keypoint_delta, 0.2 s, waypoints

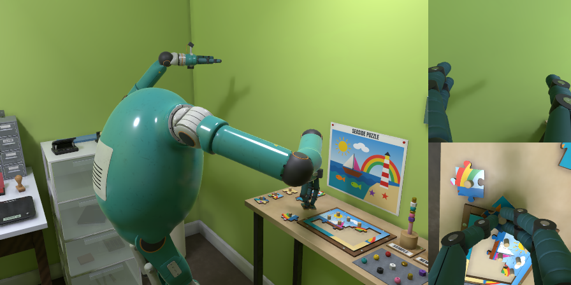R 325 588 1198, 0 100 -1, 64 1 76, 2, tips 0 -10 145, 12 9 147, -12 10 147. L -2 117 1793, 96 7 25, 26 -2 -97, 126, tips 0 75 145, 12 -74 147, -12 -74 147. Base. Camera 650, -1 28 96, 100 3 0

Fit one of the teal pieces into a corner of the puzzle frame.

R504500489508500501493500500t500502500i500500499m500499499 L500500500500500500500500500 B500500500
